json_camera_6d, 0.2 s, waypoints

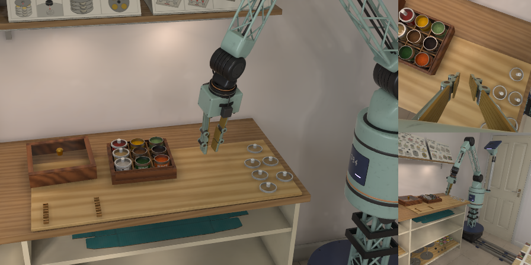R 38 44 1944, -15 76 63, 88 -18 44, 32. Camera 1066, 2 -88 -47
{"arm": {"position": [0.038, 0.044, 1.944], "rotation": [-0.448, -0.618, 0.646, 0.881, -0.182, 0.436], "gripper": 0.032}}

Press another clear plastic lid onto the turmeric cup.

{"arm": {"position": [0.107, 0.059, 1.935], "rotation": [-0.449, -0.606, 0.656, 0.885, -0.201, 0.420], "gripper": 0.032}}
